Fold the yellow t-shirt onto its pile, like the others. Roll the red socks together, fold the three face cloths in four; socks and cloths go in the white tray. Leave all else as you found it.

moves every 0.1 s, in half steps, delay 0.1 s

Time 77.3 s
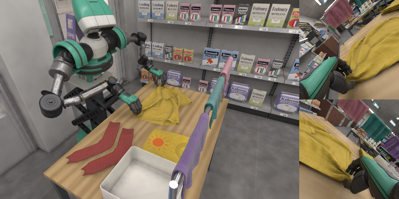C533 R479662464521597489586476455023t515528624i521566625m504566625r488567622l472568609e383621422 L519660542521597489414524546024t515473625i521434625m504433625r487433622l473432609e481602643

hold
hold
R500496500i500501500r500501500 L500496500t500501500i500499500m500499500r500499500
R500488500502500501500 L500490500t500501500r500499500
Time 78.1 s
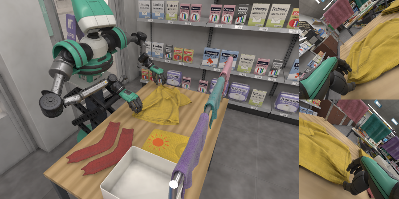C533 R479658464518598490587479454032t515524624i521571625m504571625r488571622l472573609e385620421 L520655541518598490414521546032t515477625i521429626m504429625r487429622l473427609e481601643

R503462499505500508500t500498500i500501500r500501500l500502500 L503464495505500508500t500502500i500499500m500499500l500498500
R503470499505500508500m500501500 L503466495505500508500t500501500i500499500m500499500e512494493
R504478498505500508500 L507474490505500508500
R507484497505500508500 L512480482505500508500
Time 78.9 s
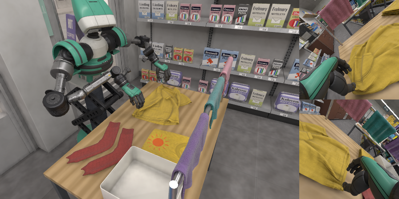C533 R481649463507600496588492454035t515522624i521572625m504572625r488572622l472575609e391618421 L525645535507600496412508547036t515478624i521428626m504428625r487428622l473425609e488606635

R520494494505500508500 L544488450505500508500
R519494496505500508500 L542492453505498508500
R517494496e519494500 L534494462
R511496498502500504500 L525496473502500504500
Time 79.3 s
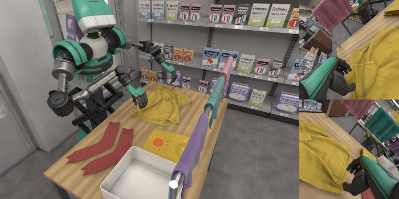C533 R485648462501600499589499454035t515522624i521572625m504572625r488572622l472575609e396618421 L533643525501600500411501546036t515478624i521428626m504428625r487428622l473425609e496613621

R506498499 L514496485
L506496494
hold
L500500500
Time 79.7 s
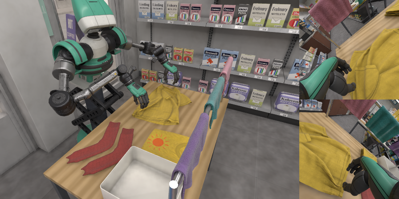C533 R486648462500600500589500454035t515522624i521572625m504572625r488572622l472575609e398617421 L536643522499600500412499547036t515478624i521428626m504428625r487428622l473425609e499614615

hold
hold
hold
R501504498 L501504498500506500500
R506510499 L502510497500514500500
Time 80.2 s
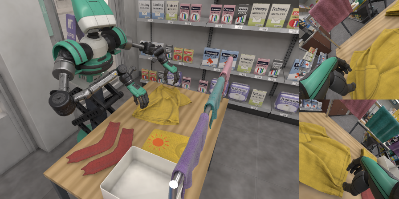C533 R486648462500600500589500454035t515522624i521572625m504572625r488572622l472575609e398617421 L536643522500600500412500547036t515478624i521428626m504428625r487428622l473425609e499615615

R508520498 L505518492500522500500
R513526499 L508526488500530500500
R513532499 L509532487500536500500
R514534500 L508534488498536499500e496498509
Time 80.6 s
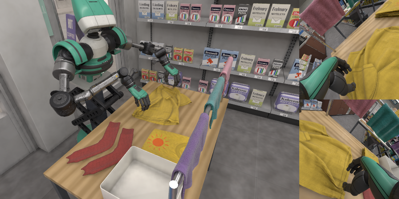C533 R488652461500600500589500454035t515522624i521572625m504572625r488572622l472575609e398619422 L537647520500600501421499561036t515478624i521428626m504428625r487428622l473425609e498615616

R510534499 L505534492498530499500
R507532500 L503532495500524500500
R503530499 L500530496500516500500
R500528500 L499530497500510500500
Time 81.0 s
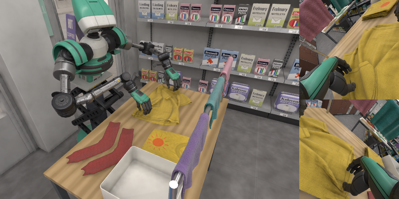C533 R490659461500600500589500454035t515522624i521572625m504572625r488572622l472575609e399621423 L538654518500600501435500576036t515478624i521428626m504428625r487428622l473425609e497615617

R500526500 L497530501500508500500
R500524500 L499528502
R500520500 L501524503499504502500
R500514500 L500516500
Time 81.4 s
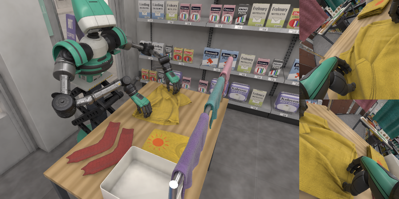C533 R490665461500600500589500454035t515522624i521572625m504572625r488572622l472575609e398623424 L538660518500600501439499579036t515478624i521428626m504428625r487428622l473425609e496617618

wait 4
Rt501500501i500501501
L501500498
hold
hold
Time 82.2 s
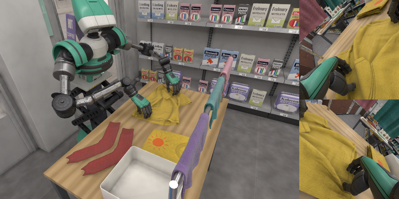C533 R490665461500600500589500454035t515522625i521572626m504572625r488572622l472575609e397624424 L538661518499600500439499579036t515478624i521428626m504428625r487428622l473425609e496618618

hold
L500502500
Ri500501500 L500504500
hold
Ri499501499
hold
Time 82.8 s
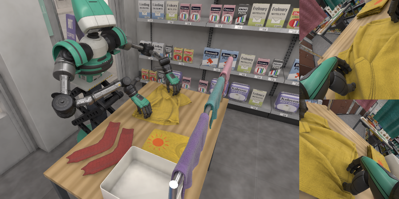C533 R490665461500600500589500454036t515521625i521572625m504572625r488572622l472575609e397624424 L538662518499600500439500579036t515478624i521428626m504428625r487428622l473425609e496618618

Rt502499499
Rm499501500
Ri501500500
Rt501500500 L500502500
Rt500502500m500499500r500496500l500495500 L500504500
Rt500507500i500498500m501498500
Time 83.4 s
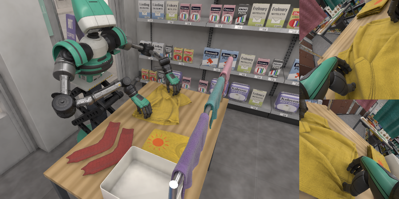C533 R490665461500600500589500454036t515521624i521573625m503572625r488572622l472575609e397624424 L538662518499600500439500579036t515478624i521428626m504428625r487428622l473425609e496618618

Rt501511498i500495499m501497499
Rr500498500l500498500 L500502500
Rt500505499i500497500m500497500r500497500l500498500
Rt499499501i500500501l500498500
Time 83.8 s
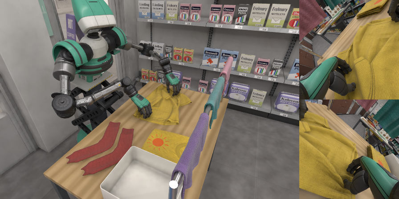C533 R490666461500600500589500454023t516531622i521569624m504570624r488568622l472570609e397624424 L538663518499600500439500579036t515478624i521428626m504428625r487428622l473425609e496618618

Rt499496502m500499501l500498500
Rr500498500l500498500
Rm500499500r500497500l500497500 L501504498
hold
L500504500
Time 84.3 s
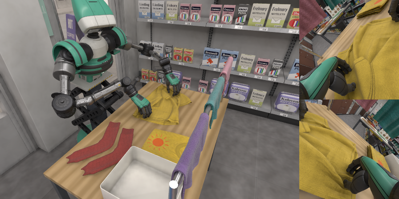C533 R490665461500600500589500454024t515529624i521568625m504568625r488564622l472566609e397624424 L539663518499600500439500579035t515479625i521428625m504428625r487428622l473425609e496618617

Rm500499500
hold
Rt500497500 L500504500t501500500m501499500
hold
Rl500499500 L500502500
R500500500t500498501 L500496500m500498501
R500498500 L500492500t500499500i500501500m499499501r500504500l500504500
Rm500500501r500503500l500503500 Lt500494499i500503499m499501500r500506500l500506500
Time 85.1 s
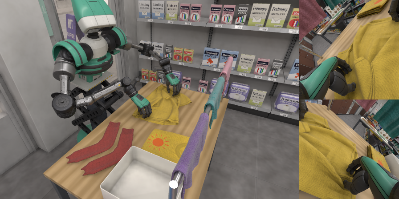C533 R490665461500600500589500454026t515527624i521568625m504568625r488563622l472565609e397624424 L539663518499600500439500579036t515479624i521428625m505428625r487428622l473425609e496618617

Rt500498500m500502500r500506500l500506500 L500496500t500490498i500505499m500503499
Rt500497500i500501500m500502500r500507500l501507500 Lt501488498i500506499m500504499l500503500
Rt500501500m500499500r500501500l501501500 Ll500502500
Rt500506499i500498500r500495500l500495500 Lt500494499i500504500m500503500r500502500l500502500
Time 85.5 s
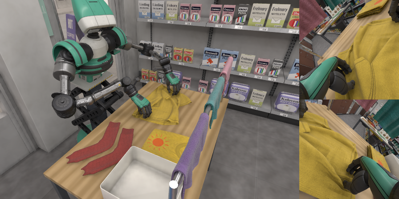C533 R490665461500600500589500454028t515526624i521569625m504569625r488568622l472570609e397624424 L538662518499600500439499579024t515470623i521433625m504430625r487433622l473431609e496618617

Rt501511498i500496499m500496499 Lt500496499i500503500m500503500r500503500l500503500
Rt501512497i500495499 Lt499507502i500498501m500500501r500499500l500499500
Ri500496499m500497499 Lt499506502i500500501m500504501r500501500l500501500
Rr500499500 Lt500503501m500500501r500503500l500503500
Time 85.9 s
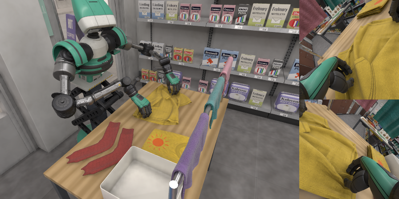C533 R490665461500600500589500454016t516535622i521566624m504565624r488563622l472565609e397624424 L539662518499600500439499579016t516465622i521436625m504433625r487435622l473433609e496618618

Rt500502500i500498500m500498500r500499500l500499500 Lt501494499i500504499m500502499l500504500
Lt501488497i500506498m500502498r500504500l500504500
Rt500501500i500498500r500498500l500498500 Lm500503499
Rt500502500i500498500m500498500
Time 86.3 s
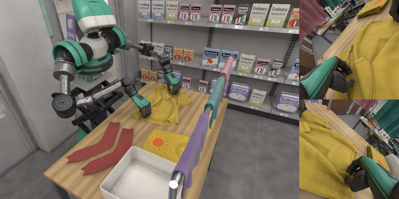C533 R490665461500600500589500454009t516539622i521563624m504563624r488562622l472564609e397624424 L539662518499600500439499579013t516464623i521438624m504435625r487438622l473436609e496618618

Ri500498500r500498500l501498500 Lr500501500l500501500
Rt500502500i500498500m500498500 Lt500499500i500501500m500501500r500501500l500501500
Rt500502500i500498500m500498500r500498500l500498500 Lt499506503i500499502m500503501r500505500l500505500
Rt500502500 Lt499505503i500499502m500503501r500506500l500505500
Rt500502500i500498500m500498500r500498500l500498500 Li500501502m500504501r500506500l500505500
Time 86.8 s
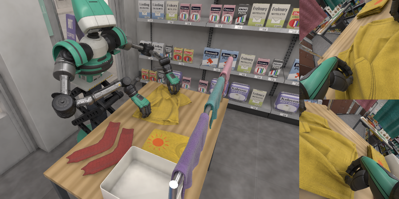C533 R490665461500600500589500454005t516541622i521560624m504561624r488560622l473562609e397624424 L539662518499600500439499579005t516459622i521441624m504438625r487441622l472439609e496618618

Rt500503499i500498499r500498500l500498500 Lt500499501i500504500m500505500r500506500l500506500
Ri500497499m500498499r500498500 Lt500497501i500506500m500506500r500506500l500505500
Rm500498499 Lt500496500i500507499m500506499r500506500l500506500
Rl500499500 Lt500495500i500506500m500506500l500505500
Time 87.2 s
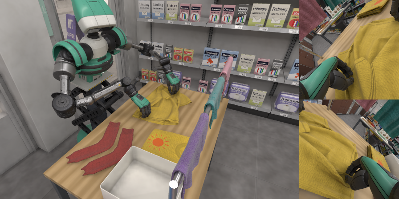C533 R490665461500600500589500454001t517543621i521558624m504560624r488558622l472559609e397624424 L539662518499600500439499579004t515462624i521444626m504443626r487449622l472446609e496618617

Lt500494500i500506500m500505500
Rm500499500 Li500506499m500505500
Lt500494499m500505499
Lm500502499
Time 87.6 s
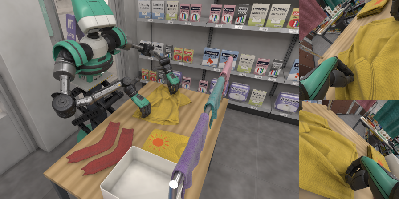C533 R490665461500600500589500454000t517543621i521558624m504558624r488557622l472558609e397624424 L539662518499600500439499579000t515459625i521449626m504450626r487453622l472451610e496618617

Rr500499500 Lt501490497i499507498m500502499
Lt502486495i499509497m500503499
hold
Lt502486495m501503498
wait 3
